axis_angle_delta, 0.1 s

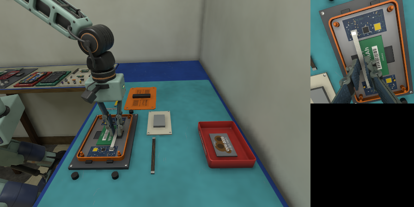R 463 -273 38, 0 0 -100, -92 40 -1, 14. Base. Camera 429 -744 400, 30 80 -52, 93 -38 -4

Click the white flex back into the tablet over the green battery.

position: 0.0 0.0 0.5; gripper: 1.4
base: 0.0 0.0 0.0
